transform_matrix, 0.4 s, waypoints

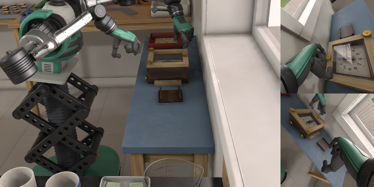R 383 -240 1043, 0 0 -100, 94 34 0, 32, tips 15 15 108, 15 80 109, 6 43 74, -10 40 66, -22 40 59. L 596 22 981, 0 0 -100, -47 88 0, 32, tips 17 -14 108, 16 -80 109, 7 -43 74, -10 -40 64, -22 -40 59. Base. Camera 570 -1500 1552, -10 88 -47, 99 8 -7
right matrix: -0.340 0.940 0.000 0.383 0.940 0.340 0.002 -0.240 0.002 0.001 -1.000 1.043; gripper: 0.032; thumb: 0.015 0.015 0.108; index: 0.015 0.080 0.109; middle: 0.006 0.043 0.074; ring: -0.010 0.040 0.066; little: -0.022 0.040 0.059
left matrix: -0.885 -0.466 0.005 0.596 -0.466 0.885 0.002 0.022 -0.005 -0.001 -1.000 0.981; gripper: 0.032; thumb: 0.017 -0.014 0.108; index: 0.016 -0.080 0.109; middle: 0.007 -0.043 0.074; ring: -0.010 -0.040 0.064; little: -0.022 -0.040 0.059
base: 0.000 0.000 0.000

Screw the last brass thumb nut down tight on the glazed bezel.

right matrix: -0.340 0.940 0.001 0.383 0.940 0.340 0.000 -0.239 0.000 0.001 -1.000 1.043; thumb: 0.015 0.014 0.109; middle: 0.006 0.044 0.073; little: -0.021 0.040 0.059
left matrix: -0.759 -0.651 0.001 0.531 -0.651 0.759 0.007 0.089 -0.005 0.005 -1.000 1.000; gripper: 0.033; thumb: 0.016 -0.014 0.108; middle: 0.007 -0.044 0.074; ring: -0.010 -0.040 0.066; little: -0.021 -0.039 0.060
